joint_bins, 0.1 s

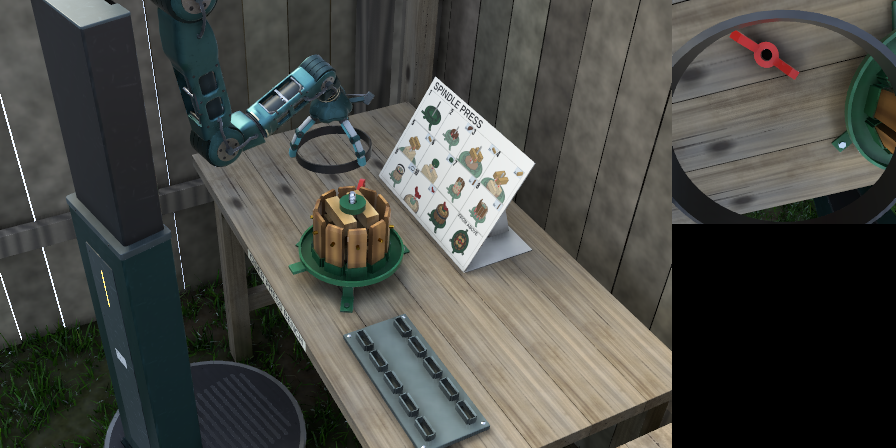R joints 2 1 112 19 -78 145, 442 10 187, 3 -7 -100, -84 -54 1, 148, tips 0 -96 144, 84 48 144, -85 49 143. Torso joints 835. Base. Camera -620 -1279 1302, 50 60 -63, 77 -64 1

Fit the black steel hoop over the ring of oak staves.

142 125 141 129 115 120 255 128 128 128 128 128 128 128 128 128 128 128 128 128
